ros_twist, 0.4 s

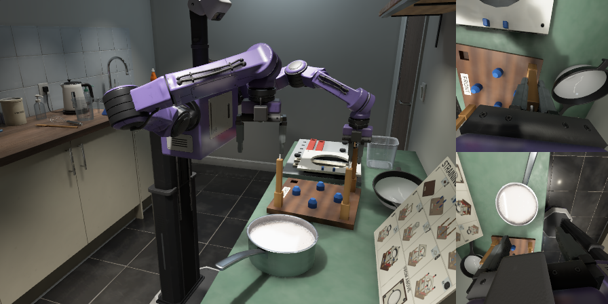R 408 -345 304, 0 0 -100, -96 -29 0, 94. L 608 100 147, 1 0 -100, 100 0 1, 20. Base. Camera 684 -1131 578, -40 86 -32, 91 42 -2

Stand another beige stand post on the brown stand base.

right_twist: {linear: {x: 0.000, y: 0.000, z: 0.000}, angular: {x: 0.00, y: 0.00, z: 0.00}}
right_gripper: {position: 0.094}
left_twist: {linear: {x: -0.001, y: 0.000, z: 0.014}, angular: {x: -0.01, y: 0.01, z: 0.00}}
left_gripper: {position: 0.046}
cmd_vel: {linear: {x: 0.000, y: 0.000}, angular: {z: 0.000}}
